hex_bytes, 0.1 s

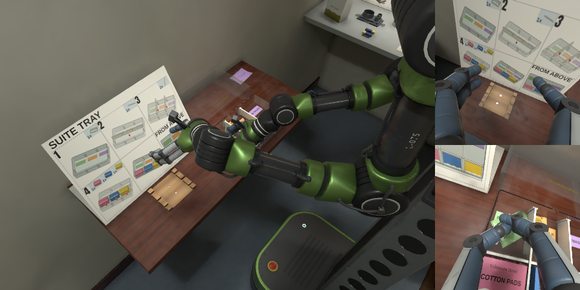R 56 836 698, -54 68 49, 39 -31 87, 0, tips 0 2 142, 12 -4 144, -12 14 149. L -128 674 532, -71 64 29, 37 0 93, 82, tips 0 50 145, 12 -49 146, -12 -49 147. Base. Camera 895, 2 79 62, 100 -2 0

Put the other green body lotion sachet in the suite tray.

8108087EF800800800F6080075782780084F80D8008818268008008008008008005A2800800800800800800800800800800800800
